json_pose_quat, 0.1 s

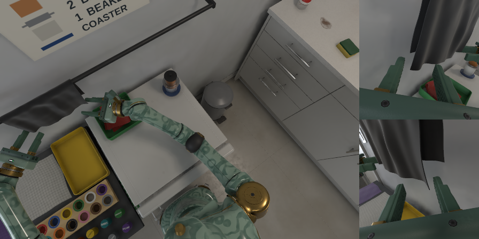R 744 64 1095, 65 76 -9, 76 -65 -1, 46. L 755 276 1106, 64 -77 -7, -77 -64 0, 47. Base. Camera 307 -72 1795, 25 -18 -95, -58 -82 0
{"right": {"position": [0.744, 0.064, 1.095], "rotation": [0.286, -0.672, -0.305, -0.611], "gripper": 0.046}, "left": {"position": [0.755, 0.276, 1.106], "rotation": [0.291, 0.662, -0.309, 0.618], "gripper": 0.047}, "base": [0.000, 0.000, 0.000]}

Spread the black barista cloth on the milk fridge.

{"right": {"position": [0.750, 0.071, 1.094]}, "left": {"position": [0.761, 0.268, 1.105], "rotation": [0.291, 0.663, -0.308, 0.618]}}
